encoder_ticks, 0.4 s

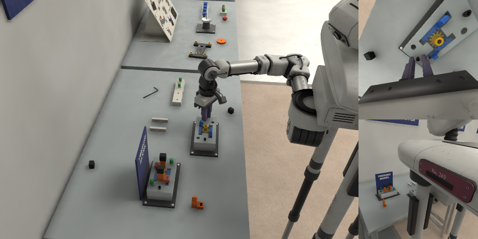R joints 93 90 -83 123 -86 96 -121, 579 -209 69, -1 0 -100, 46 89 -1, 18. Torso joints 617. Base. Camera 474 860 952, 15 -75 -64, -98 -20 0
3105,3077,1103,3453,1074,3145,666,18,617,0,0,2048

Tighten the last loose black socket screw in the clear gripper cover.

3107,3076,1104,3455,1072,3143,677,0,617,0,0,2048
